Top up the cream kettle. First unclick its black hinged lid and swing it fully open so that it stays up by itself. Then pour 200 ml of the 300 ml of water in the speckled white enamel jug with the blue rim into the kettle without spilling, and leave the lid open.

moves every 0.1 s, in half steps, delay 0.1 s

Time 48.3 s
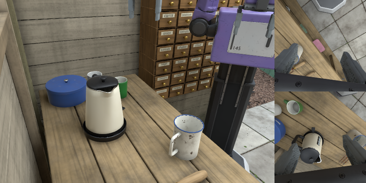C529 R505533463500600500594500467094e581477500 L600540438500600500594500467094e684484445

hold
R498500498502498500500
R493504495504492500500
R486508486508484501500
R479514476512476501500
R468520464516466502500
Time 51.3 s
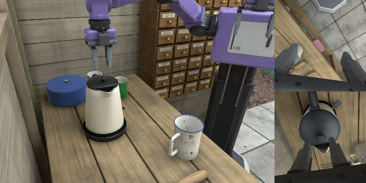C529 R468570425500600500591500542038e528509483 L600540438500600500594500467094e684484445

R500548500
R500548500
R500540500
R500532500
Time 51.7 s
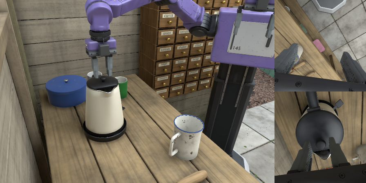C529 R468579425500600500591500542038e527511484 L600540438500600500594500467094e684484445

R502520500
hold
hold
hold
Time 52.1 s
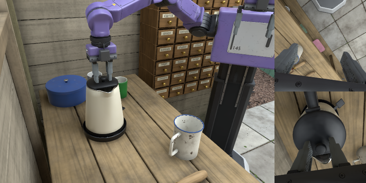C529 R468581425500600500591500542038e527511484 L600540438500600500594500467094e684484445

R500500500500500500462
hold
hold
hold
hold
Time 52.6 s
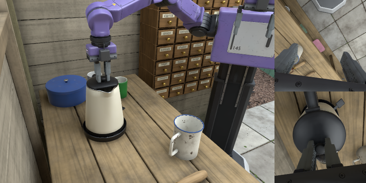C529 R468581425500600500591500542023e527511484 L600540438500600500594500467094e684484445

hold
R500498500
R498490502
R498482502
R497478506
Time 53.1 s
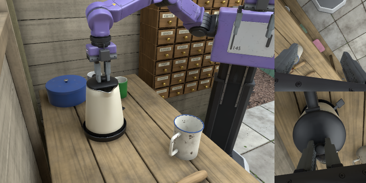C529 R468581425500600500591500542023e526511484 L600540438500600500594500467094e684484445

R499476506
R501476506
hold
R506474503
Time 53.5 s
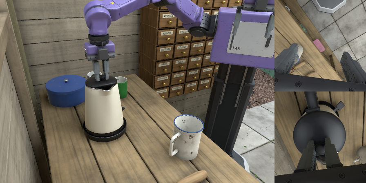C529 R467580426500600500591500542023e526511484 L599540438500600500594500467094e683484445

hold
R504480502
hold
hold
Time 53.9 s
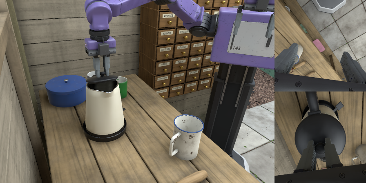C529 R468576426500600500591501542023e527510485 L600540438500600500594500467094e684484445

R500504500
R500504500500500498500
R498502502493500495500
R498498504487500491500
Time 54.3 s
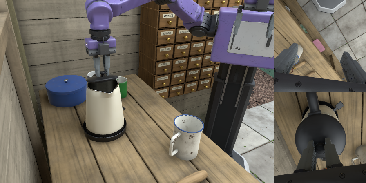C529 R468576426500600499591501542023e527509485 L600540438500600500594500467094e684484445

R497492508485500490500
R495488511485500492500e477496541
R492482515487500491500e479498541
R490480517487500491500e480498539
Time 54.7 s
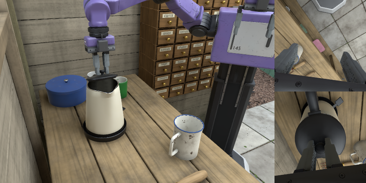C529 R467574427504599490591500542023e523508492 L600540438500600500594500467094e684484445

R490478521487500491500e486496536
R490482521487500493500e486496536
R488482522485500494500e486496538
R488484522485500494500e486498538
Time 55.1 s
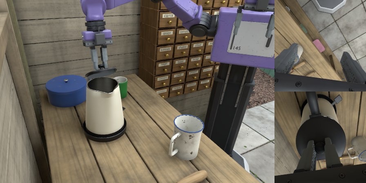C529 R466571430509598481591499542023e521508499 L600540438500600500594500467094e684484445

R489484523485500494500e486500536
R489486525487500491500e486504536
R489488525487500491500e486504536
R489488525487500491500e486506536
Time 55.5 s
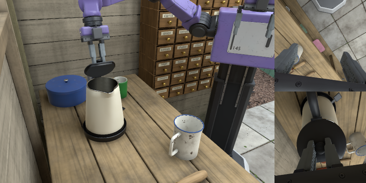C529 R464568435514595473590499543023e519508506 L600540438500600500594500467094e684484445

R489490525485502494500e488504538
R487492528485502494500
R489494527485500494500
R489496525487500493500
